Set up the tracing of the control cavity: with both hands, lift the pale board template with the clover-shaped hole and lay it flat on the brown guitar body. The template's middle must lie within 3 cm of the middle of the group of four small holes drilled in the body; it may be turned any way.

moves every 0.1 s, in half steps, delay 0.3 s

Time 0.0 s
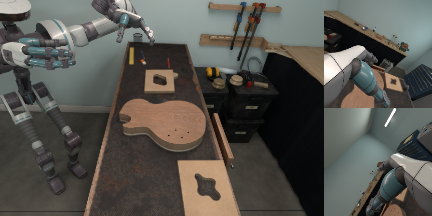C539 R426567397589505546546490412119t521486652i530630654m506630655e318654335 L472583467523549416405493470119t521513652i530370654m506370654e444602608

hold
R509508496499502503500t500503501i500497501m500496500 L503502498t500497501i500503501m500504500
R524520493500504507500t500507501i500493501m500493500 L505506494501502502500t500496501m500502500
R543536488499508513500t500510501i500490501m500490500 L516514484t500486504i500509503m500505501
R559550484498510516500t500511500i500490500m500489500 L527524472502504503500t500499500i500501500m500501500
R570560479498512518500t500510500i500490500m500489500 L539534454502504503500
R576568477496512519500t500510500i500490500m500489500 L549542437502506503500
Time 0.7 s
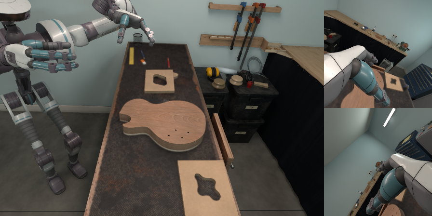C539 R430571395590510543544491411109t521494653i530622655m506623654e320654336 L473585465522550416405492470114t522508654i530375655m506373655e444600607

R575568475497512517500t500506500i500490500m500490500 L557548427501504504500
R572566478497510517500t500506500i500497500m500495500 L559552423501504504500
R567562478497510514500t500505500i500497500m500497500 L561554422501504502500
R564558481497510514500t500508500i500497500m500498500 L562552421501504502500
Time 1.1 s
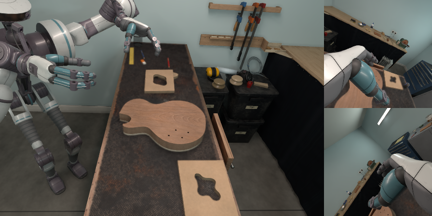C539 R446585391591522536538495408083t522505653i530609655m506609654e326655338 L482593453518552416404490474116t521510653i530374654m506373655e444584603

R561556483498508511500t500501500i500500499 L562554421
R558554482498506511500t500503500i500499500 L562552421499502503500
R555554482497506509500t500498500 L561554420499502503500
R554552483497508509500t500499500 L562552421501502502500
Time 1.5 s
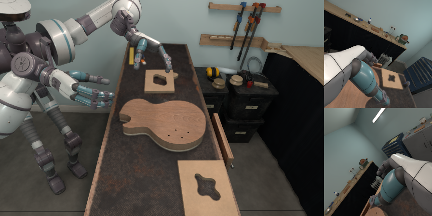C539 R459598386590531530532496405074t522512653i530605655m506606655e332656341 L495604437514554417404489476116t521510653i530374654m506373655e448567589

R552552484497508509500 L562554421500502500500
R552550484498506508500 L562552421500502500500
R551552482497506507500 L561554422500502500500
R549554483497506507500 L562552421500502500500
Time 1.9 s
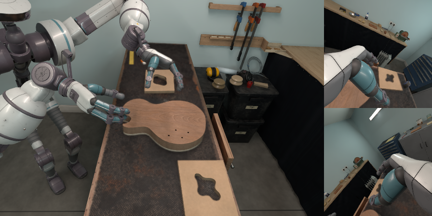C539 R471609383589538525528497404075t521511653i530605655m506606655e337658344 L508615421512555417403487478116t521510653i530374654m506373655e456560569

R549554483497506507500 L562554421498502501500
R549552483497504507500e518498509 L562554421498502501500e543544417
R549554483497504507500e513476498 L562556424500502500500e551576429
R549554483497506507500e511458488 L563556426500502500500e551594436
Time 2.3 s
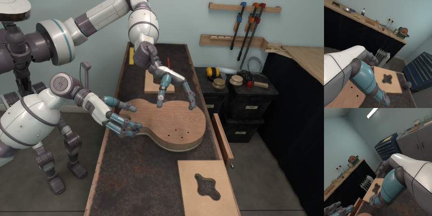C539 R481620379588544520524496403075t521511653i530605655m506606655e341660347 L521626404509555417403486480116t521510653i530374654m506373655e463560549

R549554483496506508500e514452488 L566556426500502500500e544592434
R548558482496504508500e516452492 L566558426e533576424
R548558482497504507500e518452495 L563556426498502501500e526572422
R547564480497504507500e523454499 L562558424e521568418
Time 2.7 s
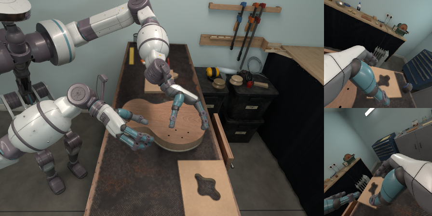C539 R492632375586548516521495402075t521511653i530605655m506606655e344653345 L533638388507556418403486482116t521510653i530374654m506373655e473576534

R550566481496506505500e527454504 L564560427500502500500e513574416
R553570478495506506500e532454507 L566562431e510566411
R556578479495506506500e538454513 L565566436500500500500e500558408
R556584479495506506500e544454518 L562566438498502501500
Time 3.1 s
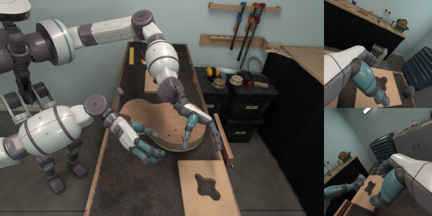C539 R502645371584552512518493402075t521511653i530605655m506606655e349643345 L546649373504557418402485484116t521510653i530374654m506373655e477590517

R550582478495506506500e545460523 L554558451500502500500e495558421
R543574481495504503500e543468524 L542548466e499576452
R531558486495504503500e533476521 L530534484499500498500e503576479
R520542491e526484516 L519524496e503558493
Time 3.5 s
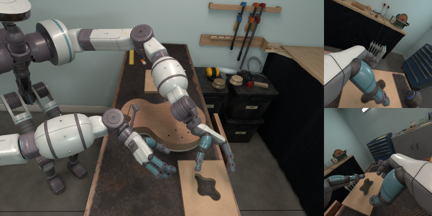C539 R514663366583556506515490402075t521511653i530605655m506606655e357635349 L558663360502557418402484486116t521510653i530374654m506373655e477601498

R511522498e515488512 L512508499e504530499
R501510497 L503502501500500500500
hold
R500498500 L500500500
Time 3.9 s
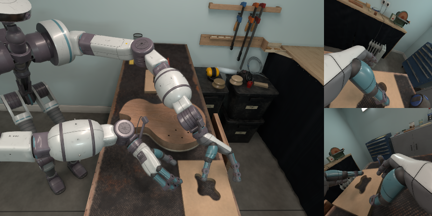C539 R519672364582557504513488402075t521511653i530605655m506606655e363631352 L563668358502557418402484487116t521510653i530374654m506373655e477613495

hold
hold
R501518502e506496505 L502516496e502532499
R502536503e513490508 L504530492e499566498
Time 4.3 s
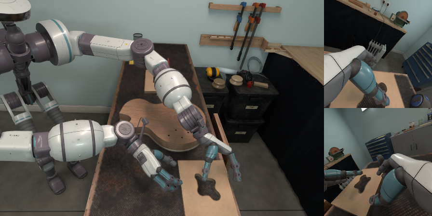C539 R519672364582557504513488402075t521511653i530605655m506606655e363631352 L563668358501558418402484487116t521510653i530374654m506373655e477613495

R505546504e514488510 L505542494500498500500e497580499
R504544502e514488510 L506538498e495578503
R503530501e510490508 L501526502e496554505
R503518501e510492508 L497516502e498524504
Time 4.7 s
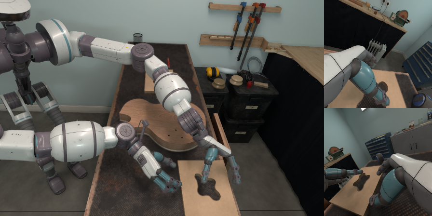C539 R519678364582557504513488402075t521511653i530605655m506606655e365629354 L563674357501558418402484487116t521510653i530374654m506373655e477623495

R508512502 L487506499e502500506
R518512502 L481504496e502490513
R527512504t498499500 L479504497e505486514
R528512503t498498500i500502500m499502501 L480504499e503484515
